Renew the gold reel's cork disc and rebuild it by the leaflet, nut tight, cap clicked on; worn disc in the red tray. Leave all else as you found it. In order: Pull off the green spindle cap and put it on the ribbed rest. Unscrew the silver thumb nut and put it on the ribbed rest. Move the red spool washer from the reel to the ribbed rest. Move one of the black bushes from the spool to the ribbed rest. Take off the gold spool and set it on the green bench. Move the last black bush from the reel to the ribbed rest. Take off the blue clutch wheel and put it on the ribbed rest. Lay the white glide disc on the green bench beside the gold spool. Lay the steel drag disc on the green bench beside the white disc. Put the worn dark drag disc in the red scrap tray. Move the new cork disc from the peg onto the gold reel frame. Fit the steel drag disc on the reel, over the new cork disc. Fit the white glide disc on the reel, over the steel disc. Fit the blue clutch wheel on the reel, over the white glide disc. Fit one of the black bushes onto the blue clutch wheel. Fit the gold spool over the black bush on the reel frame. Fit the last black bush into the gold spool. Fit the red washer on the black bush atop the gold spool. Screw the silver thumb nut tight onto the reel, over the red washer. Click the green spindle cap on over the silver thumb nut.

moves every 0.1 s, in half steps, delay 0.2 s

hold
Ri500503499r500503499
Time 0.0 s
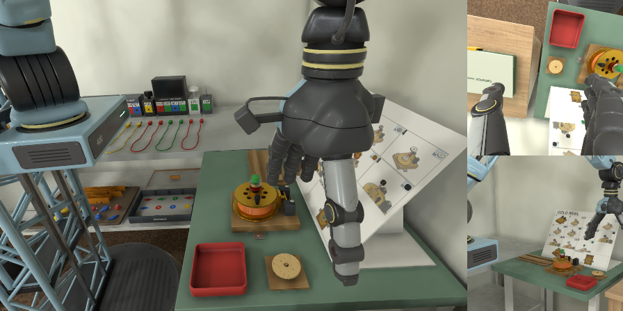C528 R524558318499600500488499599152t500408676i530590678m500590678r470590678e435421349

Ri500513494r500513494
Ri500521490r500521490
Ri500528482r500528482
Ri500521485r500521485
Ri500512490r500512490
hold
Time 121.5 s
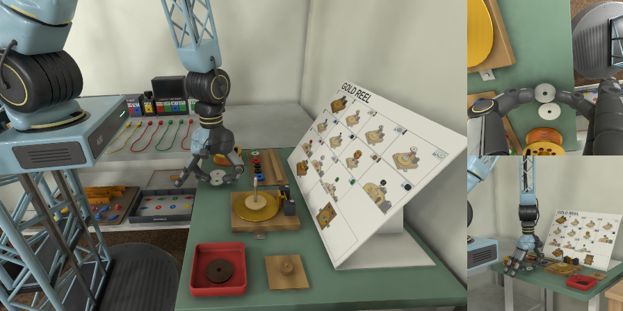C528 R482601401500600500402500521034t500470658i530609670m500527660r470611668e454421383

R516436479500528500500r500496502
R529436464502534499500r500495503
R538444455502538499500r500496502
R546456444501538502500i500501499r500496502
R551462440500538500500
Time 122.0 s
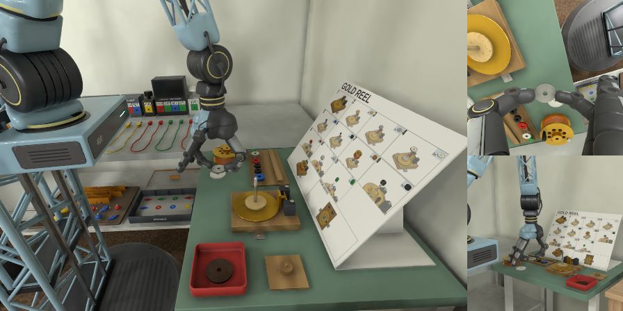C528 R485588397500600500408501539033t500470658i530607671m500527660r470604672e440414378

R554466436500538500500r500496502
R554468436500538500500
R552470437500538500500
R549476441500536500500r500497501
R540486449500532500500
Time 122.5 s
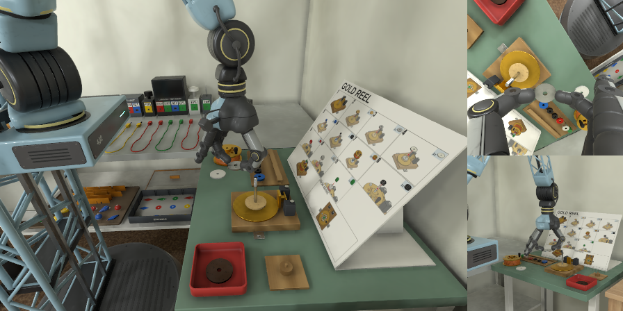C528 R499577381500600500428499570033t500470658i530603673m500527660r470599675e434413371

R532496460499528498500
R519504475497518499500m500490496r500498501
R510508488497510499500
R504510498500506500500
R502506499
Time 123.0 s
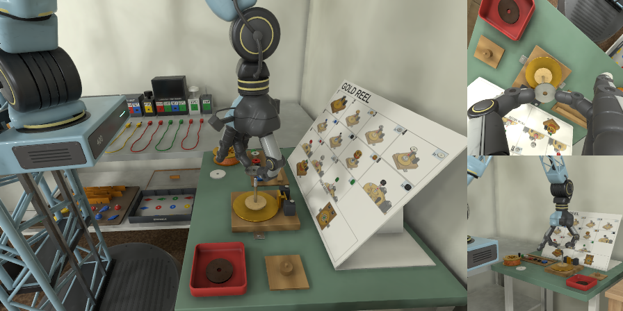C528 R508575371500600500447500585033t500470658i530603673m500527660r470596676e437415368

hold
R500500500
hold
hold
hold
R500504500
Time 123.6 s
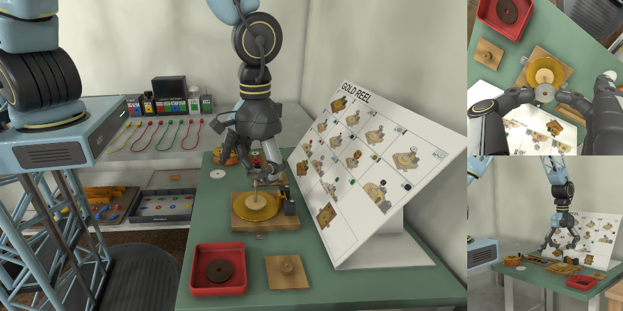C528 R508576370500600500449500586033t500470658i530603673m500527660r470595676e438415368

R500508500
R500510500
R500506500
R500506500
hold
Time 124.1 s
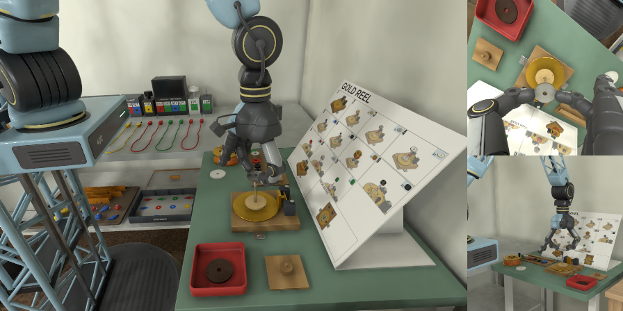C528 R508578370500600500449500586033t500470658i530603673m500527660r470595676e439416368

R500504500
hold
hold
hold
R500506500
R500518500
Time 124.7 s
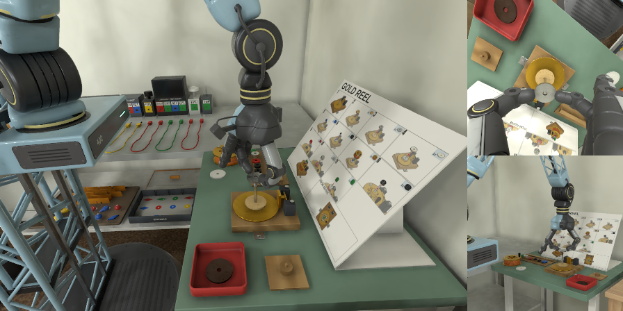C528 R508579370500600500449500586033t500470658i530603673m500527660r470595676e440416367

R500536500
R499550498
R500558500
R498558501
R498546501
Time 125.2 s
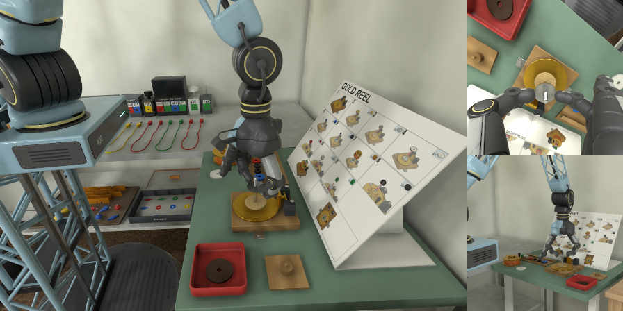C528 R508588370500600500449499586033t500470658i530603673m500527660r470595676e447421365

R500530500
R500514500
R500506500
hold
hold
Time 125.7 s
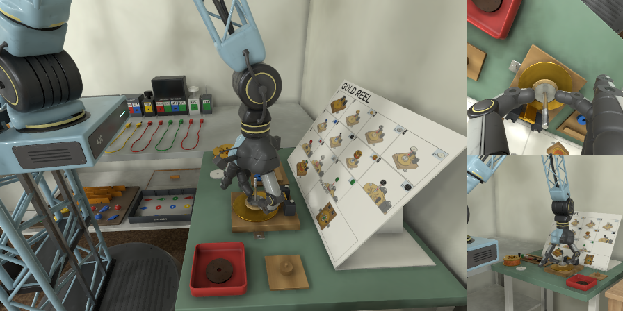C528 R508595370500600500449500586033t500470658i530603673m500527660r470595677e453425365

R500502500
Rt500503499i500502499m500495498
R500500500t500501500i500501500m500499500
Rt500499500m500501500
hold
R500490500t500498500i500499501m500502500
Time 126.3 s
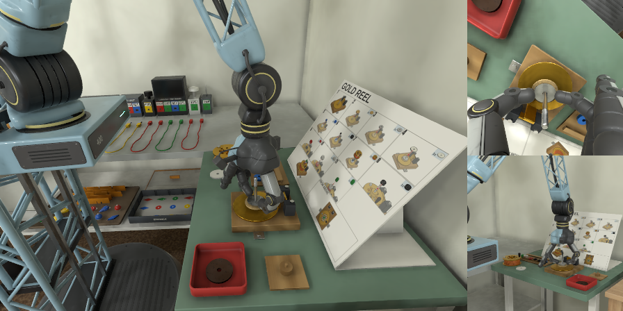C528 R508595370500600500449500586034t500470658i530603673m500527660r470595677e452425365

R500472500i500501499m500502500r500502499
R500448500i500511493r500515491
R498430501i500516489r500517491
R499424503498498501500i500516488r500517490
R496428506498492501500i500510492r500515489
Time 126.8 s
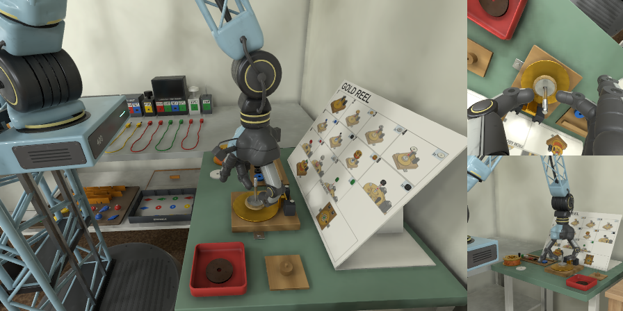C528 R508586370500600500449500586037t500468658i530612668m500529660r470605671e445420366

R490448520500482500500t500497499i500509492m500503500r500512490
R476470538500472500500t500496499i500508493m500505500r500510492
R465496557501466502500t500496500i500505496m500504500
R458516574501464502500i500505496r500503498
R454530580500462500500i500502498r500501499
